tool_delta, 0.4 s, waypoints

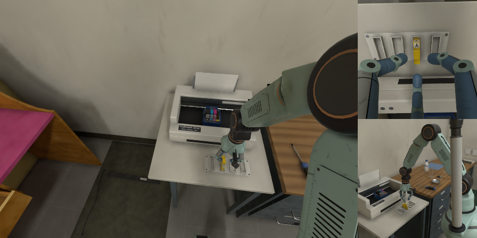R 206 653 317, -1 100 0, -79 0 62, 39, tips 0 -27 147, 24 14 147, -24 14 147. Base. Camera 751, 0 78 63, 100 0 0

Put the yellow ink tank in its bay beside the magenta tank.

R498501526501499499499t500499500i500500500m500500500
